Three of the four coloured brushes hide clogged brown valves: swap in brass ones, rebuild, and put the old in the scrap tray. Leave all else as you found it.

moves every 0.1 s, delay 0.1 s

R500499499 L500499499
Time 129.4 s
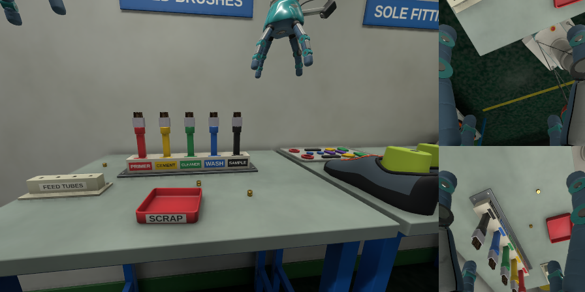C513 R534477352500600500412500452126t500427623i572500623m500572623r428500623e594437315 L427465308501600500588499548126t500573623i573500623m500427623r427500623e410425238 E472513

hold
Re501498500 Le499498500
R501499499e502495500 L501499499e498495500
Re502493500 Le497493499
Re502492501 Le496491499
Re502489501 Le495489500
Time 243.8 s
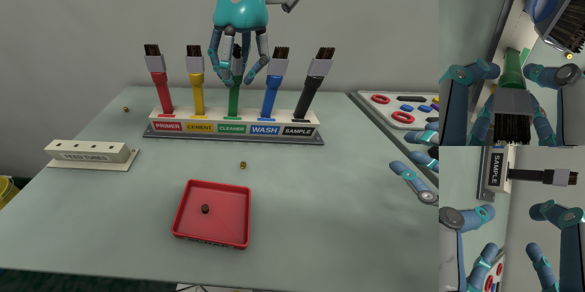C546 R566539288461526588557432546049t500469623i532500623m500532623r469500623e615524173 L508533328500600500585500447036t500525623i525500623m500475623r476500623e437467315 E512546

L500498500499556501500
L500498500499556500500
L500499499499556500500
L499499499500556500500
L499499499500544501500
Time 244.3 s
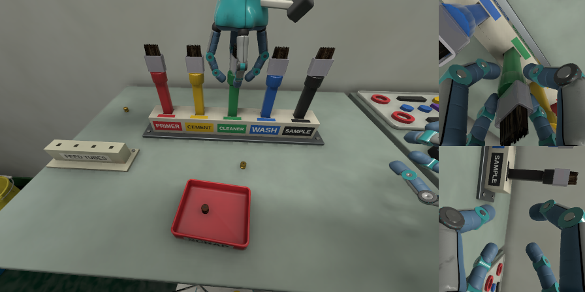C546 R566539288461526588557432546049t500469623i532500623m500532623r469500623e615524173 L508533328500600500497500400036t500525623i525500623m500475623r476500623e437467315 E512546

L500499500500521501500
hold
hold
hold
Lt500496500i495500500m500504500r505500500
L500498499500498500500
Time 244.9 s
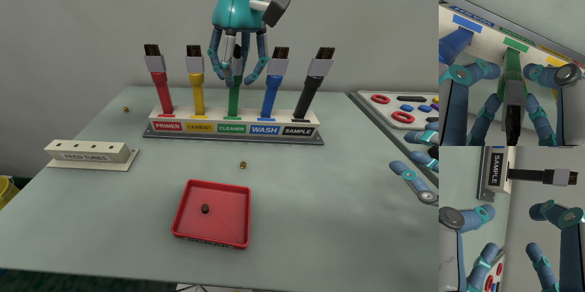C546 R566539288461526588557432546049t500469623i532500623m500532623r469500623e615524173 L508533328500600500459500409036t500525623i525500623m500475623r476500623e438467315 E512546

L500498499500497500500t500496500m500504500r505500500
L500499499500493499500t500496500i495500500m500505500r505500500
L500499499500474499500t500496500i495500500r505500500
L499499500500455500500t500499500i495500500m500505500r503500500
L499499500501447500500t500494497i491500496m500509496r510500495
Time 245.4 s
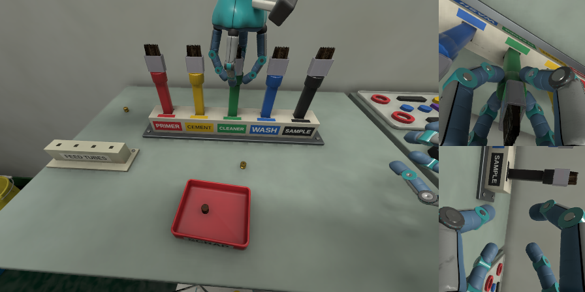C546 R566539288461526588557432546049t500469623i532500623m500532623r469500623e615524173 L508532328500600500477500403026t500520623i519500623m500480623r481500624e437467315 E512546

L500499499501445500500t500482490i474500484m500526484r527500483
L500499499501445499500t500472481i462500469m500538469r538500468
L500498499501444499500t500471479i460500465m500539466r540500465
L500498499500443499500i461500466
L500498499500444500500m500538468
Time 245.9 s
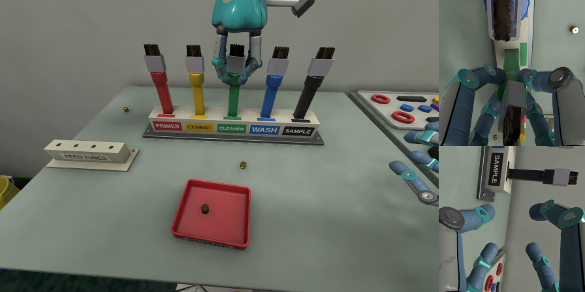C546 R566539288461526588557432546049t500469623i532500623m500532623r469500623e615524173 L508533328500600500571500429021t500517622i517500622m500483622r483500622e437467315 E512546

L500498500501444500500e502495500
L500498499501445500500
L499498499501444499500
L499498499501443499500
L500498499500444500500
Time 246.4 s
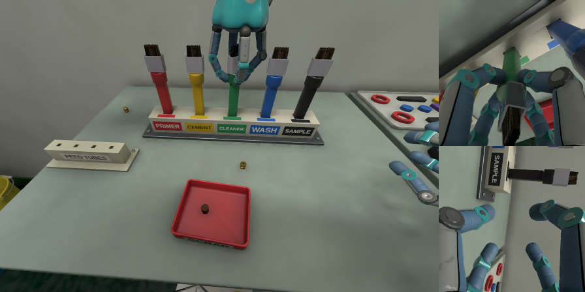C546 R566539288461526588557432546049t500469623i532500623m500532623r469500623e615524173 L508533328500600500597500525021t500517622i517500622m500483622r483500622e437466315 E512546

L500498499500444500500
L500498499501445500500
L500498500501444500500
L500498499501444499500
L500498499501444499500
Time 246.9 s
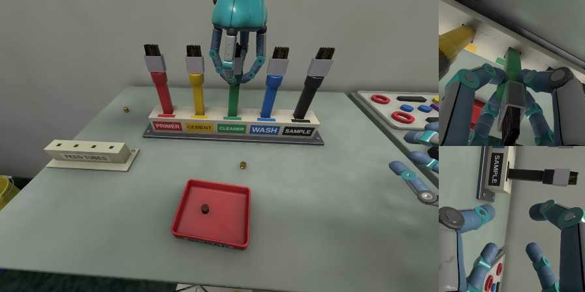C546 R566539288461526588557432546049t500469623i532500623m500532623r469500623e615524173 L508532328500600500526500596021t500517622i517500622m500483622r483500622e438467315 E512546

L499498499501444500500
L499498500500444500500
L500499500500444500500
L500499499501447500500
L500499499501467500500
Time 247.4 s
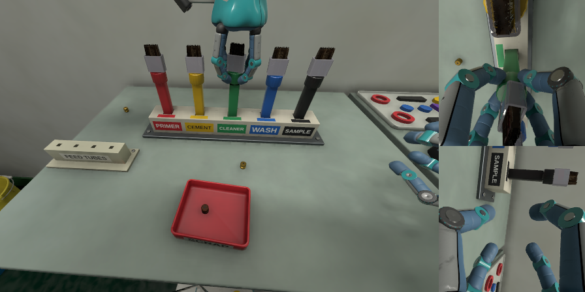C546 R566539288461526588557432546049t500469623i532500623m500532623r469500623e615524173 L508532328500600500430500572021t500517622i517500622m500483622r483500622e437467315 E512546

L500498499500488500500
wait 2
Lt500478487i468500477m500531478r532500477
Lt500492496i487500494m500512494r513500494
Lt500501500i501500500m500499500r499500500
Lt500502500i502500500m500498500r498500500
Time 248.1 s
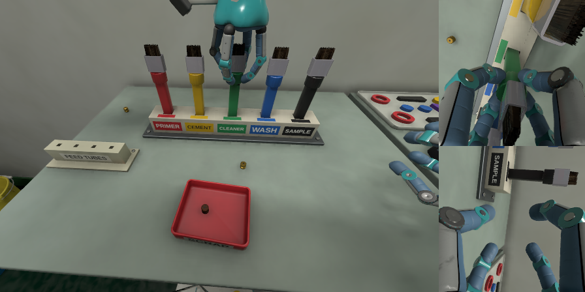C546 R566539288461526588557432546049t500469623i532500623m500532623r469500623e615524173 L508532328500600500412500548023t500518622i518500623m500482622r482500623e438467315 E512546

Lt500503500i503500500m500497500r497500500
Lt500503500
Li502500500m500498500r498500500
Lt500501500i503500500m500498500r497500500
L500499499500504500500t500501500i503500500m500498500r497500500
L500499500500523500500t500502500m500498500r497500500
